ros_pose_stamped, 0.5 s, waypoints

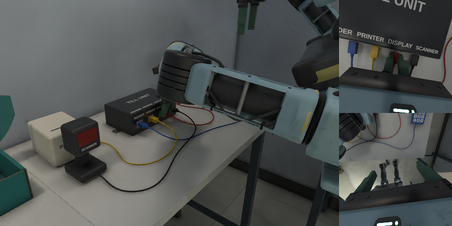R 389 -182 334, 0 0 -100, 0 -100 0, 110. L 611 -61 45, 39 -6 -92, -18 -98 -1, 13. Camera 168 697 443, 45 -79 -41, -87 -49 0
right_pose: {position: {x: 0.3894, y: -0.1819, z: 0.3339}, orientation: {x: 1.000, y: 0.000, z: 0.001, w: 0.000}}
right_gripper: {position: 0.1100}
left_pose: {position: {x: 0.6114, y: -0.0612, z: 0.0453}, orientation: {x: 0.975, y: -0.088, z: 0.203, w: 0.012}}
left_gripper: {position: 0.0129}

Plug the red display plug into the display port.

right_pose: {position: {x: 0.3912, y: -0.1830, z: 0.3333}, orientation: {x: 1.000, y: 0.000, z: 0.001, w: 0.000}}
left_pose: {position: {x: 0.6228, y: -0.0648, z: 0.0457}, orientation: {x: 0.974, y: -0.090, z: 0.208, w: 0.014}}
left_gripper: {position: 0.0000}
